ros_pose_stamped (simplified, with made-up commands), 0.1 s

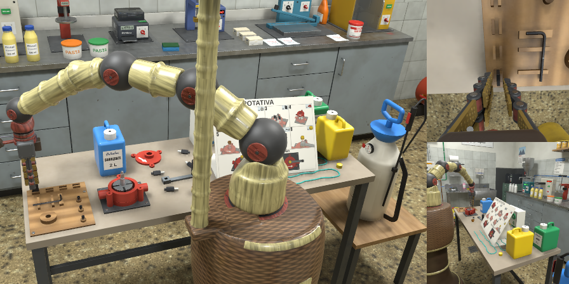R 525 620 47, 0 0 -100, -100 -4 0, 19. Base. Camera -930 528 1012, 81 -32 -50, -33 -94 6
pose: {position: {x: 0.5246, y: 0.6201, z: 0.0471}, orientation: {x: -0.721, y: 0.693, z: 0.000, w: 0.000}}
gripper: {position: 0.0189}
base: {forward: 0.0000, left: 0.0000, turn_left: 0.000}

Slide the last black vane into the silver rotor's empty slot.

pose: {position: {x: 0.5246, y: 0.6198, z: 0.0469}, orientation: {x: -0.721, y: 0.692, z: 0.000, w: 0.000}}
gripper: {position: 0.0000}
base: {forward: -0.0001, left: -0.0001, turn_left: 0.000}
